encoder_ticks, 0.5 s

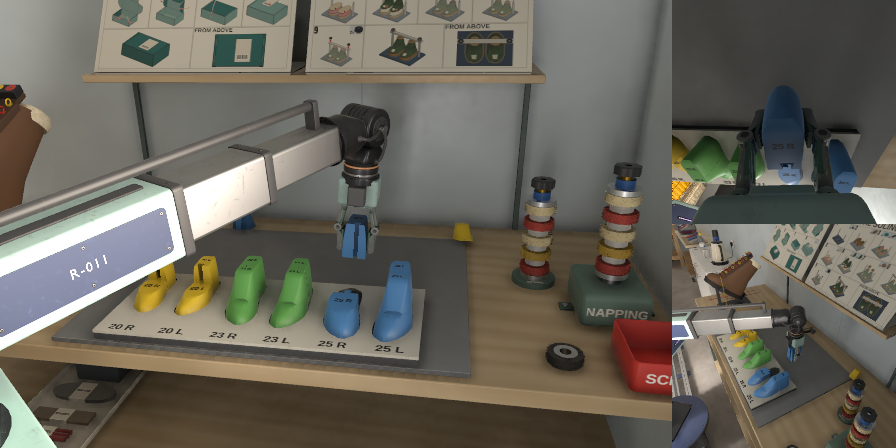R joints -7 95 138 138 4 -97 -29, 769 100 82, -4 6 -100, 59 -80 -8, 44. Torso joints 531. Base. Camera 38 -641 532, 63 68 -37, 73 -68 -2
1972,3132,138,138,2093,943,1713,44,531,0,0,2048

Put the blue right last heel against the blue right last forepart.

2044,3137,95,94,2113,915,1651,32,531,0,0,2048
